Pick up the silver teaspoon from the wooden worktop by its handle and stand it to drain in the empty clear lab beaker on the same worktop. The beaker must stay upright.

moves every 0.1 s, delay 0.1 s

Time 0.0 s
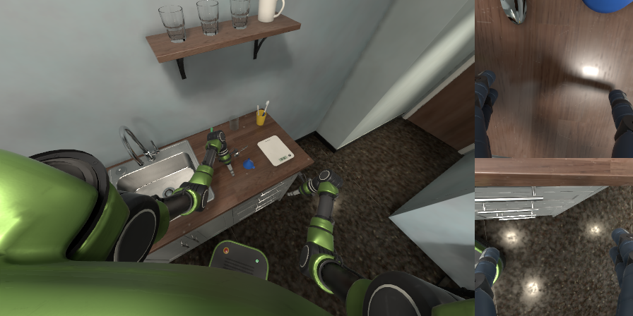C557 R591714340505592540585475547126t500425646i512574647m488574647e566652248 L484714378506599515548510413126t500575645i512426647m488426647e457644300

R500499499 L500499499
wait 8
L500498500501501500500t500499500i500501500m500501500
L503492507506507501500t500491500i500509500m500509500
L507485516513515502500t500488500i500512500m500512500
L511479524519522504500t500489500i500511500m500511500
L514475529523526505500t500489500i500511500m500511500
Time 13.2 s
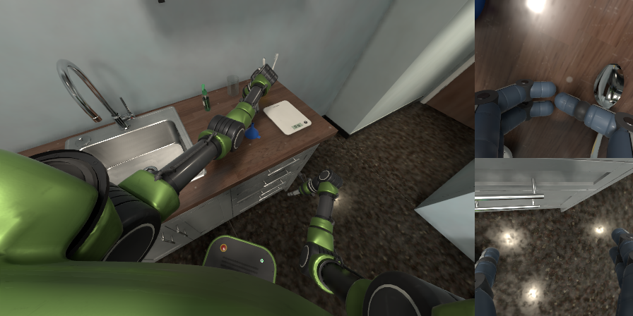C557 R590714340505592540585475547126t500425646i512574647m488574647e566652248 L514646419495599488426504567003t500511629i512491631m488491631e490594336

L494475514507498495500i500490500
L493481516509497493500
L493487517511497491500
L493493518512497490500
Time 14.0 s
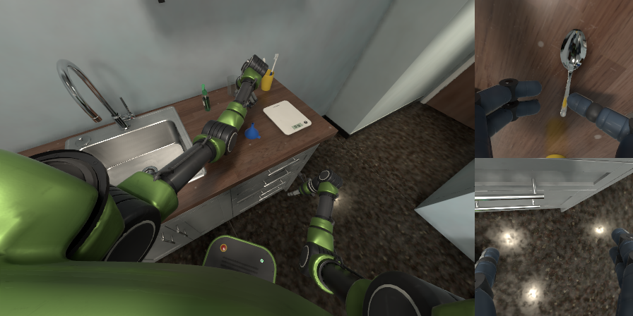C557 R590714340505592540585475547126t500425646i512574647m488574647e566652248 L511639430512599509422504563026t500522630i512479631m488479631e484600336

L496519510
L498519505
L499516501
L499512500
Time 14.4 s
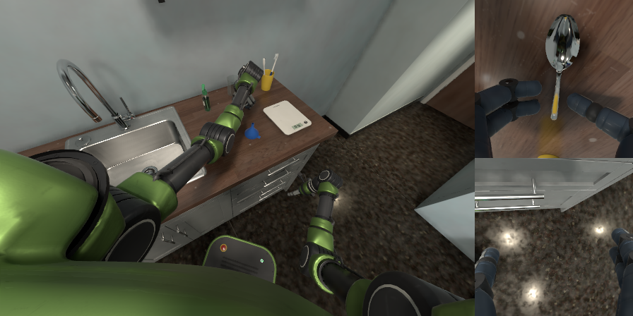C557 R590714340505592540585475547126t500425646i512574647m488574647e566652248 L510645434516598513422504562026t500523630i512479631m488479631e482602336

L499508499t500495500i500505500m500505500
L499505499
Lt500495500i500505500m500505500
Lt500495500i500505500m500505500
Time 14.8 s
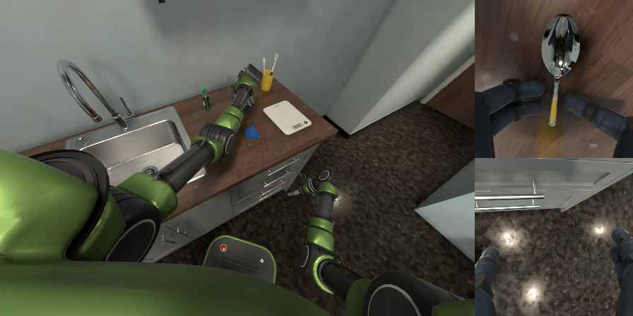C557 R590714340505592540585475547126t500425646i512574647m488574647e566652248 L509647435516598514422504562019t500518629i512483631m488482631e482602336

Lt500496500i500505500m500505500
Lt500496500i500505500m500505500
L500503498t500496501i500504501m500505500
Lt500496501i500504501m500505500
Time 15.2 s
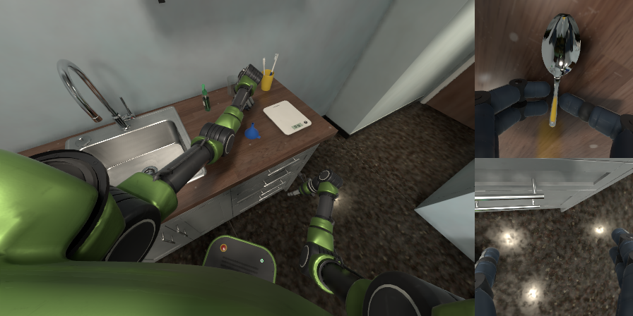C557 R590714340505592540585475547126t500425646i512574647m488574647e566652248 L509647435516598514422504562008t500513628i512488630m488488631e482602336

Lt500496501i500504501m500505500
Lt500496501i500504501m500505500
Lt500499500i500501500m500501499
Lt500497498i500502499m500502498
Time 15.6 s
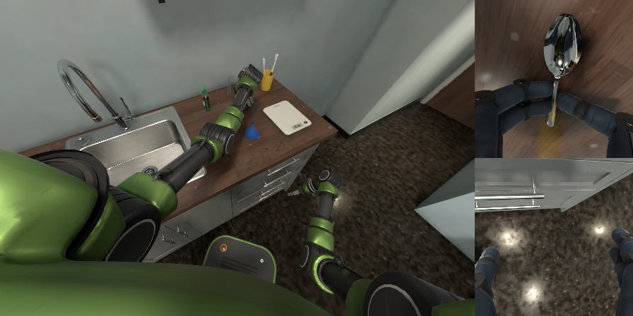C557 R590714340505592540585475547126t500425646i512574647m488574647e566652248 L510647435516598514422503562002t500510630i512491631m488491632e482602336

L499503498t500495495i500504497m500504496
L499500498t500494496m500505497
L498496497
L493494491
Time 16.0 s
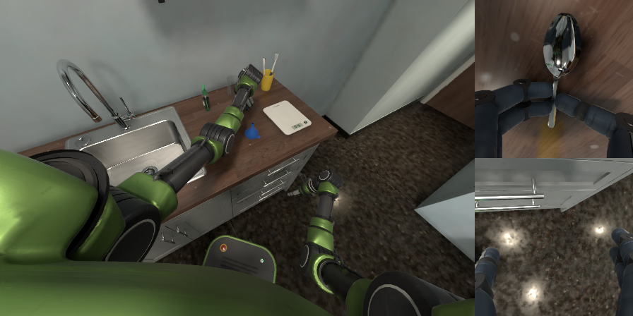C557 R590714340505592540585475547126t500425646i512574647m488574647e566652248 L510647434516598514422504562001t500509628i512491630m488492630e482602336

L488492484500501500500t500496498
L482493477t500498499i500503498m500503498
L478495472
L476497469500501500500t500497499i500504498m500504498
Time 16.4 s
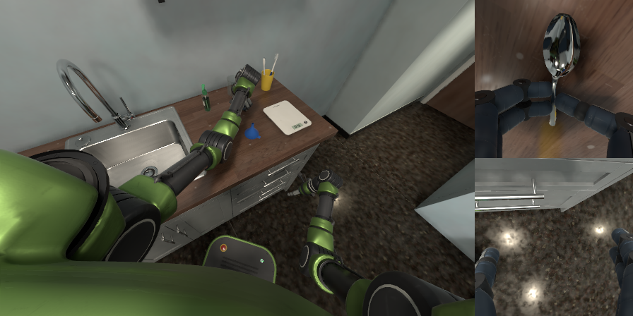C557 R590714340505592540585475547126t500425646i512574647m488574647e566652248 L506645429516598514422504563001t500509628i512491630m488492630e480608333

L475499468t500496498i500505498
L476500469500501500500t500495498m500505498
L478501470i500505497
L480502474500502500500
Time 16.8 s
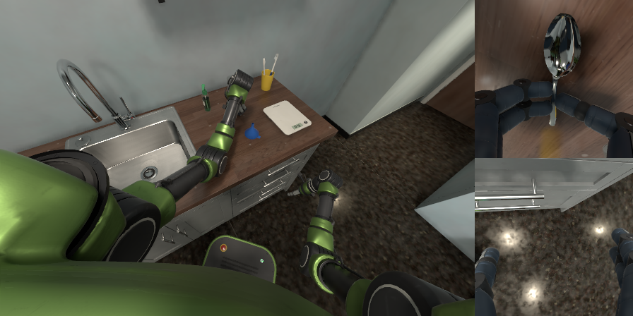C557 R590714340505592540585475547126t500425646i512574647m488574647e566652248 L498645420516598514423503563001t500509628i512491630m488492630e476620326

L483503478
L488504485t500496498
L494504492t500498499i500503498m500503498
Lt500499500i500501500m500501500
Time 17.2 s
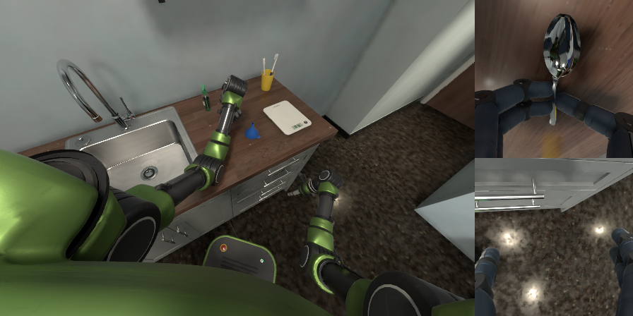C557 R590714340505592540585475547126t500425646i512574647m488574647e566652248 L493646413516598514424503565001t500509628i512491630m488492631e472628320

Lt500501500i500499500m500499500
Lt500502500i500498500m500498500
Lt500503500i500497500m500496500
Lt500504500i500496500m500495500
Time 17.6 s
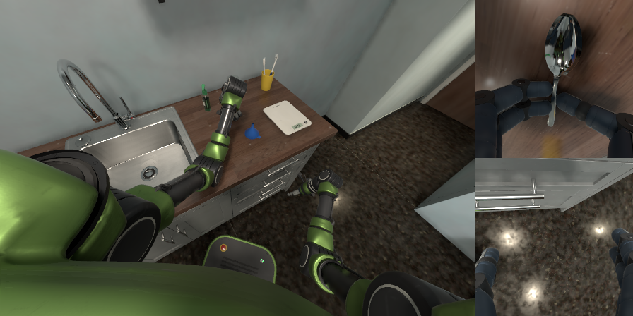C557 R590714340505592540585475547126t500425646i512574647m488574647e566652248 L493647413516598514424504565004t500511629i512490631m488491631e472628320

Lt500510500i500489500m500488500
Lm500490500
Li500493500
hold
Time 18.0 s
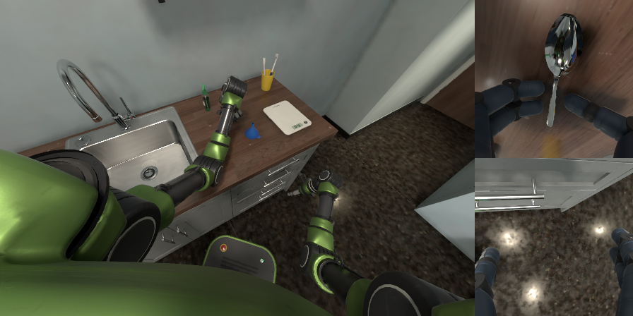C557 R590714340505592540585475547126t500425646i512574647m488574647e566652248 L493647413516598514424504565023t500520629i512480631m488481631e472628320

L500498499t500501501
L500489499
L499479499499500501500
L498475497495500504500
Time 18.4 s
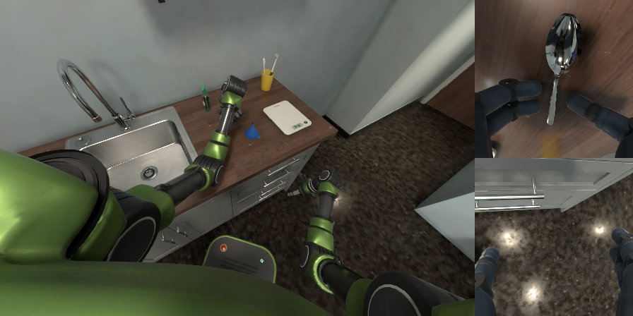C557 R590714340505592540585475547126t500425646i512574647m488574647e566652248 L493646413516598514424504565026t500522630i512479631m488479631e472628320

L497476496491500508500
L496479494487500511500
L495479494486500512500
L495480494485500512500
